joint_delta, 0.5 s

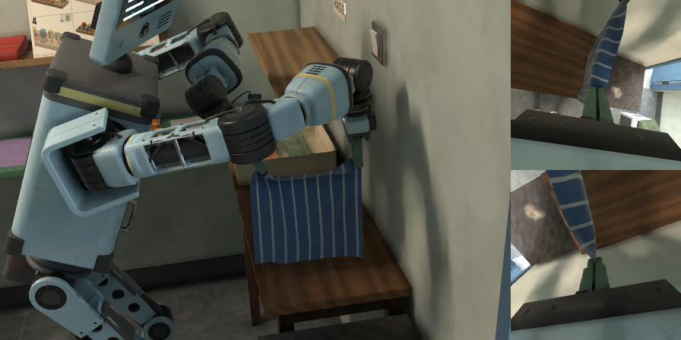R joints 129 27 -98 69 -80 92 -132, 617 -204 287, 6 -2 -100, 13 99 -1, 2. L joints 136 -10 -93 99 -103 78 118, 398 -181 291, 51 -21 -84, 0 -97 25, 2. Torso joints 433. Base. Camera 252 -1578 994, 8 89 -45, 99 -13 -8

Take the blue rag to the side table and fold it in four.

R500500500500500500500498 L500500500500500500500499 B500500500
